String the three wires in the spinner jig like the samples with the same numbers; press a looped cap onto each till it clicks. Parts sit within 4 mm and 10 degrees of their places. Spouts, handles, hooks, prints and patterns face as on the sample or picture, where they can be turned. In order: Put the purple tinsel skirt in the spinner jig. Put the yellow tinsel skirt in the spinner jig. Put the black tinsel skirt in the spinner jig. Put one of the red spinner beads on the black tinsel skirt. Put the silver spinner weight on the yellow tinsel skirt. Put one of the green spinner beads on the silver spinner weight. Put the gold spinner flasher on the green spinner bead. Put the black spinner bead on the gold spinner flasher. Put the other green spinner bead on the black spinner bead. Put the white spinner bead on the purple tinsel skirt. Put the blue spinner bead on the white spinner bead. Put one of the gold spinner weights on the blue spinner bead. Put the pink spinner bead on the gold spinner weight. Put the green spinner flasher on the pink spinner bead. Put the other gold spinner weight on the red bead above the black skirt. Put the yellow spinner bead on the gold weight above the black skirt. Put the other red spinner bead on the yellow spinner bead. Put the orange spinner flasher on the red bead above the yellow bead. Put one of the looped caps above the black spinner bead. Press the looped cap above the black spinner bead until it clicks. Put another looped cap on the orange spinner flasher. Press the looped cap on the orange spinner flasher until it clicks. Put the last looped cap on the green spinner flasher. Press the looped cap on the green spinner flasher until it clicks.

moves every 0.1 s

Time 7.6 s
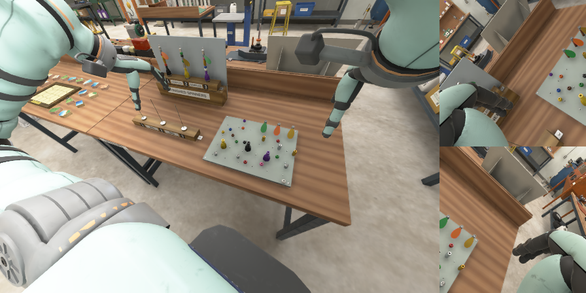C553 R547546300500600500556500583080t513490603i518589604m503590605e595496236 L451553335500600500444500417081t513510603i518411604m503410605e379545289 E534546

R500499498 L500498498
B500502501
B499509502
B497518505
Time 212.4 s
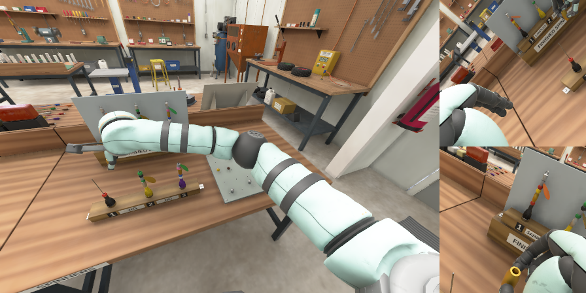C539 R419586326463591482456500590004t515526590i515548592m506538553e520557315 L386558248500600500534500406081t513510603i518411604m503410605e381550163 E480532

R468501483500498501500
R477504488500499501500
R487505493
R495504496500499501500
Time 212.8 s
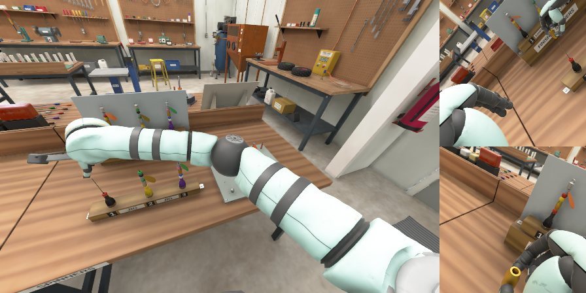C539 R408588320464591481454500589004t515526590i515548592m506538553e510556308 L386558248501600500534500406081t513510603i518411604m503410605e381550163 E480532

hold
hold
hold
hold
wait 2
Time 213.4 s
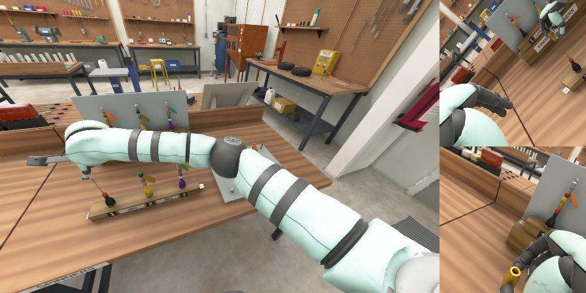C540 R407588320463591480453500588004t515526590i515548592m506538553e510556308 L386558248501600500534500406081t513510603i518411604m503410605e381550163 E480532

R503498500
hold
hold
hold
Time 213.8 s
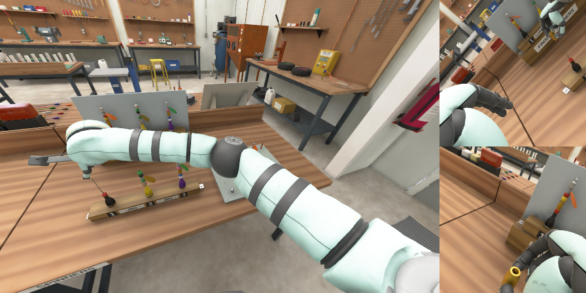C540 R408588320463591480453500588004t515526590i515548592m506538553e510556308 L386558248501600500534500406081t513510603i518411604m503410605e381550163 E480532

R501504499
R501509499
R501509499
R501508499
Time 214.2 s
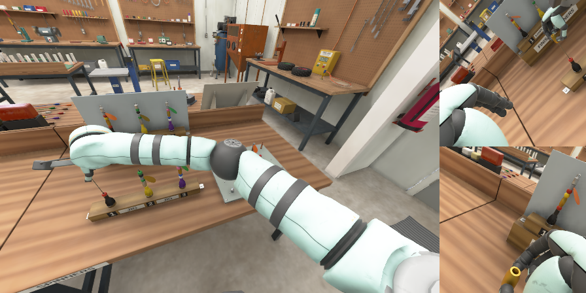C540 R407592320463591480453500588004t515526590i515548592m506538553e510558308 L386558248501600500534500406081t513510603i518411604m503410605e381550163 E480532

R502508500
R502510500
R502517499
R502524498
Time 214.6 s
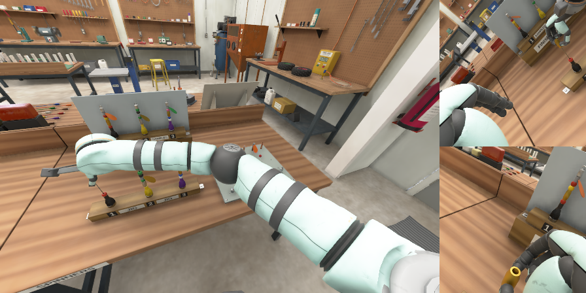C539 R407598320463591480453500588004t515526590i515548592m506538553e510562308 L386558248500600500534500406081t513510603i518411604m503410605e381550163 E480532

R501529499
R501531499
R502524499
R502514499
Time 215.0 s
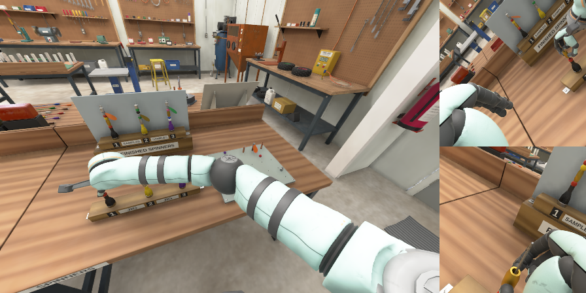C540 R407611320463591480453500588004t515526590i515548592m506538553e510569306 L386558248501600500534500406081t513510603i518411604m503410605e381550163 E480532

R502506499e498500498
hold
hold
hold
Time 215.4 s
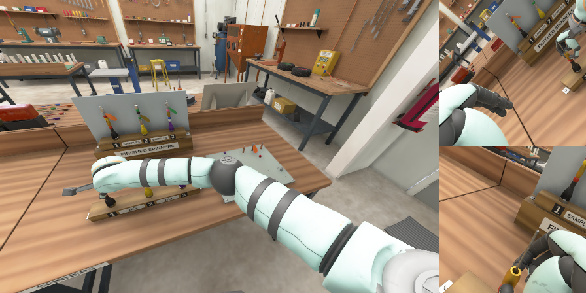C539 R407613320463591480453500588004t515526590i515548592m506538553e510569306 L386558248500600500534500406081t513510603i518411604m503410605e381550163 E480532

Rt500505498i501495497
R501498499t500502499i500498499
R501497499t500499500i500501500
R502496500t500498500
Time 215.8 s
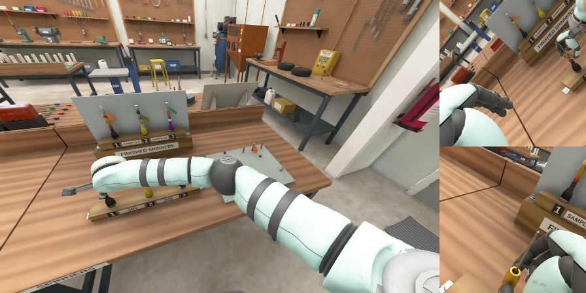C539 R407613320463591480453500588005t515526590i515549592m506538553e510569306 L386558248501600500534500406081t513510603i518411604m503410605e381550163 E480532

R504492501t500498500i500502500
R506486502t500497500i500502500
R510477504t499495500i499507500m500500501
R514468506i499508500m500499505
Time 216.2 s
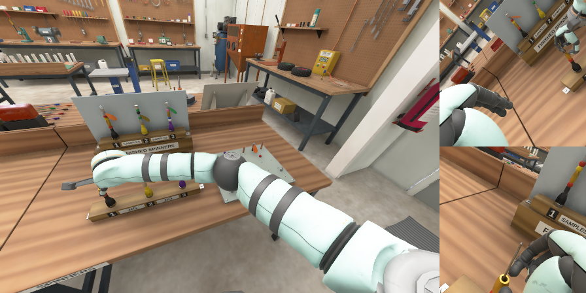C539 R410607321463591480453500588010t514522590i515552592m506538553e512567308 L386558248501600500534500406081t513510603i518411604m503410605e381550163 E480532

R521461509500501500500t500499500m500498506
R527459513500502500500m500499506
R536469517500504500500m500500505
R543480520500506500500e536488519
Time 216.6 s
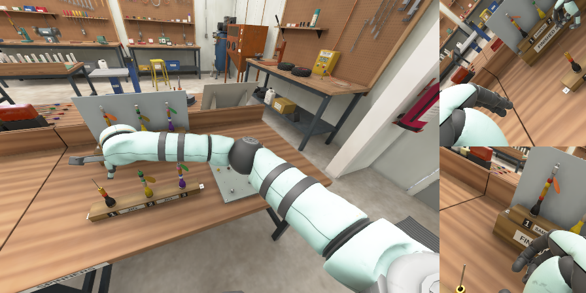C539 R421592327462591482456500590014t514521590i514558592m506536560e523560316 L386558248501600500534500406081t513510603i518411604m503410605e381550163 E480532

R548490523500508500500e540493517
R549496524500508499500
R549499524500508499500
R549500524499509500500
